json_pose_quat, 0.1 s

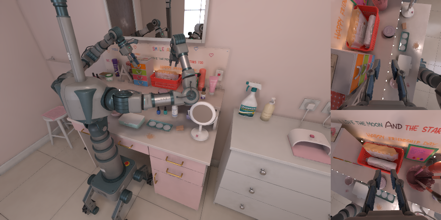R 497 -332 1168, 51 34 -79, 35 -92 -17, 25. L 398 -93 1175, 19 -42 -89, -98 -17 -12, 29. Base. Camera -467 -706 1507, 74 34 -58, 40 -92 -3
{"right": {"position": [0.497, -0.332, 1.168], "rotation": [0.138, -0.935, -0.141, -0.295], "gripper": 0.025}, "left": {"position": [0.398, -0.093, 1.175], "rotation": [0.103, 0.736, -0.634, 0.215], "gripper": 0.029}, "base": [0.000, 0.000, 0.000]}

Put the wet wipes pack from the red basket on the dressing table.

{"right": {"position": [0.512, -0.339, 1.157], "rotation": [0.098, -0.958, -0.091, -0.255]}, "left": {"position": [0.421, -0.132, 1.167], "rotation": [0.067, 0.711, -0.677, 0.177]}}
